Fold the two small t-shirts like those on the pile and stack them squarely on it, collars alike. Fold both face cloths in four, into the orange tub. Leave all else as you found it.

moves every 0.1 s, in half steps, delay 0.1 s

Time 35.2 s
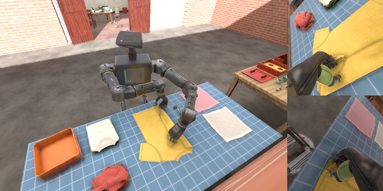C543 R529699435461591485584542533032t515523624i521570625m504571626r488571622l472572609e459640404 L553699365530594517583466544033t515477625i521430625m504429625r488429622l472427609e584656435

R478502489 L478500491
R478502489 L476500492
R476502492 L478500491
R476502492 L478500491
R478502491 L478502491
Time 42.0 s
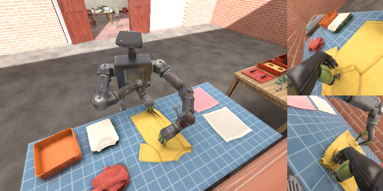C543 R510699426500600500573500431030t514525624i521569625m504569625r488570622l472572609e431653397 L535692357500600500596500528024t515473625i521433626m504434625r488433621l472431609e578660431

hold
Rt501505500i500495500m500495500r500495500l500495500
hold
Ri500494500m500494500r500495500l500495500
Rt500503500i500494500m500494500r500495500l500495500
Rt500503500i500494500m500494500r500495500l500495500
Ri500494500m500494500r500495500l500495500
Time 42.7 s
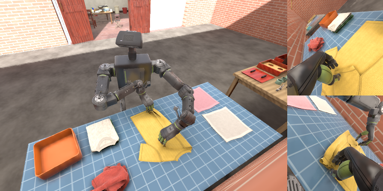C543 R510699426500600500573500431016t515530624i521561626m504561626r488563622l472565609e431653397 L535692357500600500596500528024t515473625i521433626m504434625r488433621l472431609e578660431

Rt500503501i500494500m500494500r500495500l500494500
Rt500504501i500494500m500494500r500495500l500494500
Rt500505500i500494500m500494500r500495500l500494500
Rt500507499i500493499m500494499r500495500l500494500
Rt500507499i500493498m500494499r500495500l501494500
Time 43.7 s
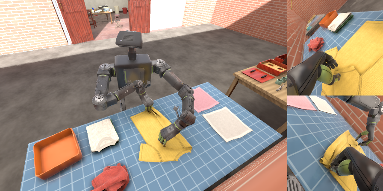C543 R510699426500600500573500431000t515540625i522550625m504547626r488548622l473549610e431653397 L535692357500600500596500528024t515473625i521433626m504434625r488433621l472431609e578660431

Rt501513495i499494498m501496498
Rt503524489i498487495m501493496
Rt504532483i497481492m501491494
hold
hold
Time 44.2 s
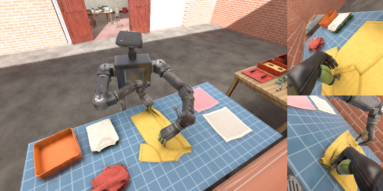C543 R510699426500600500573500431000t514546623i522550625m503546625r488547622l473549610e431653397 L535692357500600500596500528024t515473625i521433626m504434625r488433621l472431609e578660431

hold
R505494505
R513486508
R518482511500498500500e522482500
R518482513
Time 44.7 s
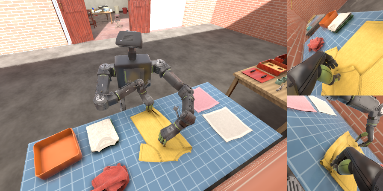C543 R513696427500600500573500432000t513546623i522549625m503546625r488547622l473549610e434651397 L535692357500600500596500528024t515473625i521433626m504434625r488433621l472431609e578660431

R522482512
R522482512500498500500
R525484514t502497501i499501500m501505500r500504500l500504500
R527488516500498500500
R527492518500496498500r500503500
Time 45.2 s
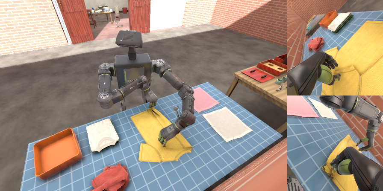C543 R520692431499600500574500433000t514544624i522552626m503549625r488550622l473551609e442648398 L535692357500600500596500528024t515473625i521433626m504434625r488433621l472431609e578659431

R529494517t502515494i498489496m501497499
R529496517500498500500t502514495i499491497
R529498517500498500500t501505499i499495499m501499500
R530498519t501500500i500498499
R532500519500498500500t501499500m500500499
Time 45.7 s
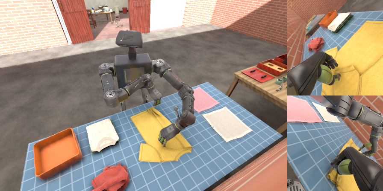C543 R528691435500600500576500435000t514544624i521551626m504550625r488551622l473553610e451648401 L535692357500600500596500528024t515473625i521433626m504434625r488433621l472431609e578659431

R529500517500496500500m499500500
R527500518t501502499
R527500518500498498500
R525500516i500501500m501499500
R523500514500498500500t501503499e524492512
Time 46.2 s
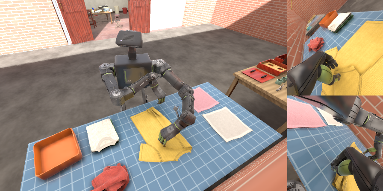C543 R536690440500600500577500436000t513541624i521549625m504550625r488551622l473553610e459648404 L535692357500600500596500528024t515473625i521433626m504434625r488433621l472431609e578659431

R518500513i501501500
R510500509500498500500
Rt501502499i501502500
L498500500
hold
Rt501504499
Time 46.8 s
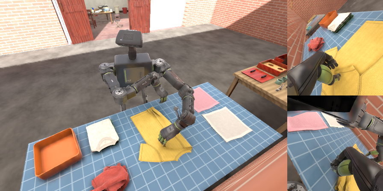C543 R539690441500600500578500437000t514541624i522549625m504550626r488551622l473553610e462647405 L535692356500600500596500528024t515473625i521433626m504434625r488433621l472431609e578659431

Ri500501500
hold
Rt501503499i500502500
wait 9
Rt500503498
hold
Rm500499499
R498502500t501504499i501504501
R494502499500490498500t501499500i501508502m500504500r500504500l499504500
R489500496500480498500t500491501i502513502m500510501r500507500l500507500
R487500494500476500500t500485500i502518501m500513501r500511500l500515500
R487502494500474500500i500515501m500511500r500508499l500511500
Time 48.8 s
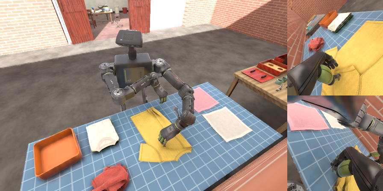C543 R537690440500600500584500445005t514536624i523555627m504556625r488556622l472558610e457647403 L535692356500600500596500528024t515473625i521433626m504434625r488433621l472431609e578659431

R485504494500470500500t501492500m500508500r500509500l500508500
R483504495500468500500t501497501i498503499
R483504495500466500500t501500501
R483506493500466500500i499500498
R483508493500464500500i500500499
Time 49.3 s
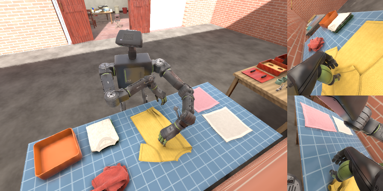C543 R533691438500600500596500472026t514526624i521567626m504566626r488566622l472568610e447648399 L535692356500600500596500528024t515473625i521433626m504434625r488433621l472431609e578659431

R483508493500464498500
R480508491500464500500t500501500i500499500
R480508491500464500500
R483508493500464500500
R483510493500464500500
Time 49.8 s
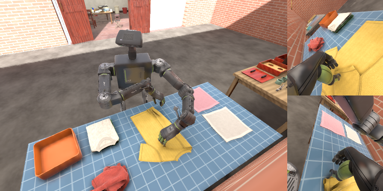C543 R529693436501600500600499505024t515527624i521566625m504566626r488567622l472568610e437650397 L535692356500600500596500528024t515473625i521433626m504434625r488433621l472431609e578659431

R483512495500466500500
R483512493500468500500
R483514495500470500500
R485514494500472500500
R485514496498474500500
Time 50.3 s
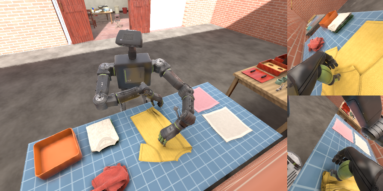C543 R525696434501600500594499535024t515527624i521566625m504566626r488567622l472568610e432652397 L535692356500600500596500528024t515473625i521433626m504434625r488433621l472431609e578659431

R487510496498478500500
R491508497500486500500e496500499
hold
hold
R500498502
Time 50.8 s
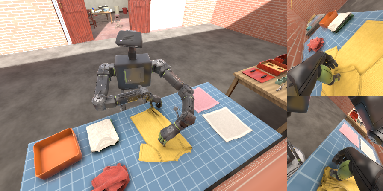C543 R523698433501600500588499547024t515527624i521566625m504566626r488567622l472568610e430653397 L535692356500600500596500528024t515473625i521433626m504434625r488433621l472431609e578659431

hold
hold
R498506502
R498514502500500502500
R499520504
R501524504
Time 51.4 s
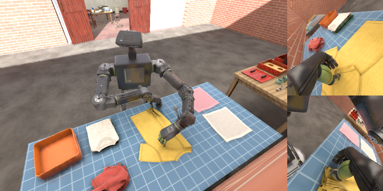C543 R523700433500600500588500547024t515527624i521566625m504566626r488567622l472568610e431654397 L535692356500600500596500528024t515473625i521433626m504434625r488433621l472431609e578659431

R500520502
R498512500
R498506502
R498506502
Rt501500500
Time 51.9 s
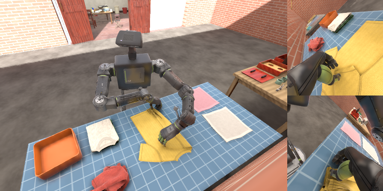C543 R523703433500600500588500547024t515528624i521566625m504566626r488567622l472568610e431656397 L535692356500600500596500528024t515473625i521433626m504434625r488433621l472431609e578659431

hold
R498506500
Rt501499500
R498504502
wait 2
R498504500t500504500i500495500m500494499r500495500l500494500
R496504501
R494504499t500504500i500495500m500495500r500495500l500494500
R492504499t500504500i500495500m500496500r500495500l500494500
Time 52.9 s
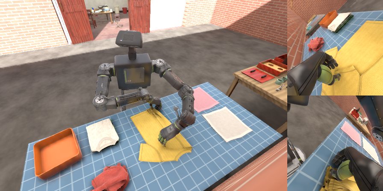C543 R522703433500600500588500547017t515530624i521562625m504561625r488562622l472563610e430656397 L535692356500600500596500528024t515473625i521433626m504434625r488433621l472431609e578659431

R494504499t500504500i500495500m500496500r500495500l500494500
R494504499t500503500i500494500m500495500r500495500l501494500
R494504499t500504500i500494500m500495500r500495500l501494499
R494504499t500504500i500494500m500495500r500495500l500494499
R494504499t500504500i500494499m500495500r500495500l500494500
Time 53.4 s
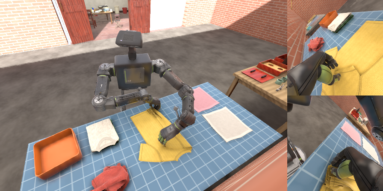C543 R521703432500600500588500547003t515536624i521554626m504555625r488555622l473554609e429656397 L535692356500600500596500528024t515473625i521433626m504434625r488433621l472431609e578659431

Rt500504500i500494498m500495500r500494500
R498506500t500504500m500495500r500494500
Rt501505500m500495500
Rt501507498i499497499m500498498
R498506500t502519493i498490496m500494496
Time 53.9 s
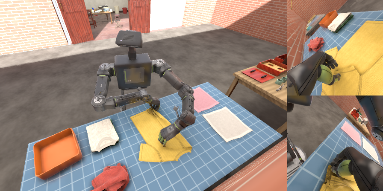C543 R521703432500600500588500547000t514538625i522550625m504550627r487547622l472549610e429656397 L535692357500600500596500528024t515473625i521433626m504434625r488433621l472431609e578659431

Rt504530486i498484493m501490494
Rt505532484i498482492
hold
Rt504530485
hold
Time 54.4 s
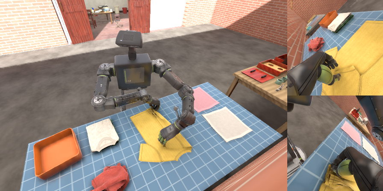C543 R521703432500600500588500547000t515540624i520548625m505551626r488547622l472549610e428656397 L535692356500600500596500528024t515473625i521433626m504434625r488433621l472431609e578659431

R503504504
R509504507
R513504508
R515504508
R515504508
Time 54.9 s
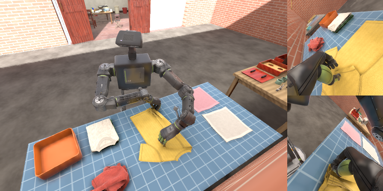C543 R523703433500600500588500547000t515540624i521548625m505551626r488547622l472549610e431656397 L535692356500600500596500528024t515473625i521433626m504434625r488433621l472431609e578659431

R515502508
R516502510
R516504510
R515504508
R515502508
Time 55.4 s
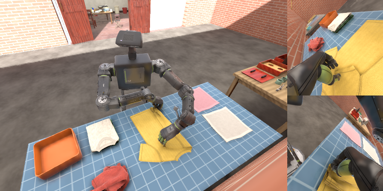C543 R527703435500600500588500547000t515540624i521548625m505551626r488547622l472549610e436656398 L535692356500600500596500528024t515473625i521433626m504434625r488433621l472431609e578659431

R515502508
R515504508
R516504510
R514502510
R511502506
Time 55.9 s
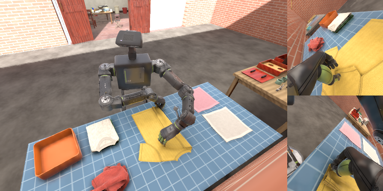C543 R532703437500600500588500547000t515540624i521548625m505551626r488547622l472549610e441656399 L535692356500600500596500528024t515473625i521433626m504434625r488433621l472431609e578659431

hold
hold
hold
R496488503500508500500t503526487i499488494m499491495r500502500l500502500 L487498496500492500500t500503500i500497500m500497500r500497500l501497500
R494476501500514500500t501510495i500500499m499501498r499510501l498508501 L478494491500482500500
R489470498500512498500t500492500i501512501m499514500r500514500l499517500 L470492489500476500500
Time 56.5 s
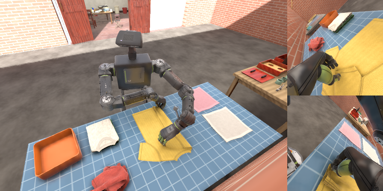C543 R532701437499600500590500544000t514541624i520548625m504551626r488548622l472550609e441655399 L533692356500600500595500532027t515474625i521432626m504432625r488432622l472429609e577659430

R481474497t501484501i501516501m501512500r500515500l500519500 L469492487500474500500
R470476493500502500500t501483502i500513501m500513500r501509499l501512499 L467494485500474500500
R459478487500502500500t500491501i500510500r500508500l501506499 L465496486500472500500
R450480480r500505500 L463496486500470498500
R444484479m500501500 L461496484498470498500
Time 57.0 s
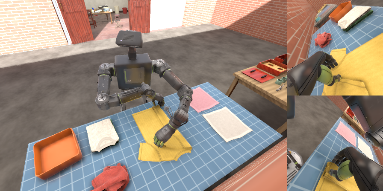C543 R525694434500600500592500540025t515526625i521566626m504567625r488566622l472569609e431652397 L525690352500600501583500555030t515476625i521430626m504431625r488430622l473428609e575659429

R441490477500502500500 L461498484498468500500e488494490
R441496477 L461500484500466500500e486492490
R442500479500502502500 L461500482500466500500e482492489
R444502479 L461502482498466500500
R444504479500504500500 L461504484498466500500
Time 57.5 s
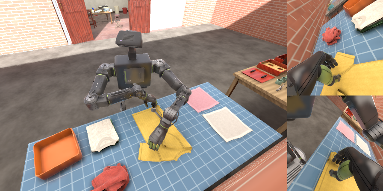C543 R509692428500600500592500538027t515526625i521568625m504568625r487568622l472570609e414651397 L515690346500600500563500578030t515476625i521430626m504431625r488430622l473428609e570657425

R445504477e439496512 L461506484500466500500
R446504479 L461510484500466500500
R448506480500502500500 L465514486500468498500
R452508482 L467516487500470500500
R454508481 L467516487498470500500
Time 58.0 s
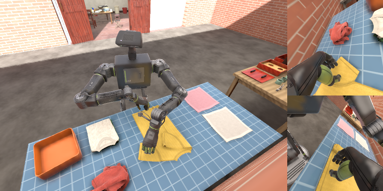C543 R495693421501600500593499536027t515526625i521568625m504568625r487568622l472570609e397652401 L505692342500600501536499593030t515476625i521430626m504431625r488430622l473428609e561657421

R459514483 L470520489498472500500
R463520486 L472520488500474500500
R467522487 L476518490500476498500
R472520488 L478514491500480498500
R485512494 L487508496498488500500
